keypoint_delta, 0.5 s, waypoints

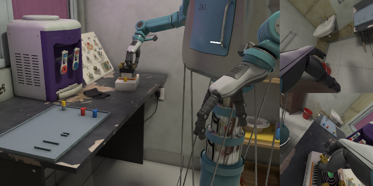R -30 322 1491, 0 100 0, -59 0 -81, 26, tips 16 26 124, 23 68 126, 6 67 125. L 177 241 531, 0 100 0, 90 0 43, 96, tips 15 12 123, 21 -106 124, 4 -106 125. Base. Camera 1163, 1 31 95, 100 -2 0

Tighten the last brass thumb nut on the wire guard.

R499499500454499500546499501i500500500m500499500 L500500500 B500500500
